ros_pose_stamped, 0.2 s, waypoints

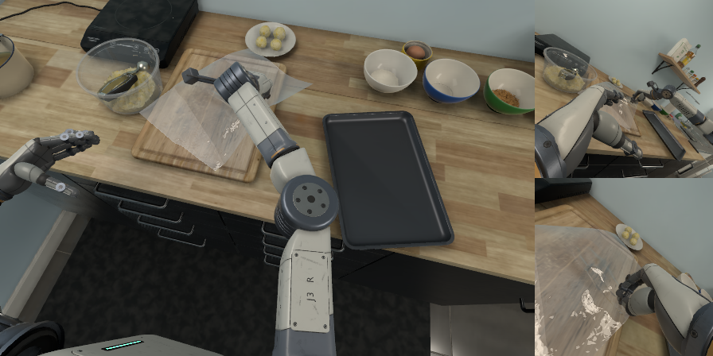R 642 35 991, 4 2 -100, 100 -2 4, 0, tips 17 47 121, 23 54 124, 6 54 124, -10 43 56, -22 42 51. L 350 284 1092, 20 -96 -19, -98 -18 -11, 96, tips 15 12 123, 21 -106 124, 4 -106 125, -13 -107 122, -28 -104 102. Camera 186 -128 1556, 42 11 -90, 24 -97 0
right_pose: {position: {x: 0.6424, y: 0.0348, z: 0.9914}, orientation: {x: 0.713, y: 0.701, z: 0.022, w: 0.005}}
right_gripper: {position: 0.0000}
right_thumb: {thumb_x: 0.0168, thumb_y: 0.0465, thumb_z: 0.1211}
right_index: {index_x: 0.0234, index_y: 0.0537, index_z: 0.1244}
right_middle: {middle_x: 0.0056, middle_y: 0.0544, middle_z: 0.1244}
right_ring: {ring_x: -0.0102, ring_y: 0.0428, ring_z: 0.0559}
right_little: {little_x: -0.0219, little_y: 0.0416, little_z: 0.0511}
left_pose: {position: {x: 0.3503, y: 0.2842, z: 1.0920}, orientation: {x: 0.571, y: -0.519, z: 0.516, w: 0.372}}
left_gripper: {position: 0.0960}
left_thumb: {thumb_x: 0.0150, thumb_y: 0.0120, thumb_z: 0.1231}
left_index: {index_x: 0.0211, index_y: -0.1057, index_z: 0.1242}
left_middle: {middle_x: 0.0040, middle_y: -0.1062, middle_z: 0.1253}
left_ring: {ring_x: -0.0126, ring_y: -0.1069, ring_z: 0.1215}
left_little: {little_x: -0.0281, little_y: -0.1044, little_z: 0.1022}

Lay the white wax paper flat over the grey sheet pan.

right_pose: {position: {x: 0.6427, y: 0.0346, z: 0.9996}, orientation: {x: 0.713, y: 0.701, z: 0.025, w: 0.005}}
right_thumb: {thumb_x: 0.0178, thumb_y: 0.0595, thumb_z: 0.1161}
right_index: {index_x: 0.0215, index_y: 0.0461, index_z: 0.1209}
right_middle: {middle_x: 0.0053, middle_y: 0.0460, middle_z: 0.1203}
right_ring: {ring_x: -0.0103, ring_y: 0.0431, ring_z: 0.0556}
right_little: {little_x: -0.0214, little_y: 0.0410, little_z: 0.0520}
left_pose: {position: {x: 0.3504, y: 0.2842, z: 1.0922}, orientation: {x: 0.570, y: -0.520, z: 0.516, w: 0.371}}
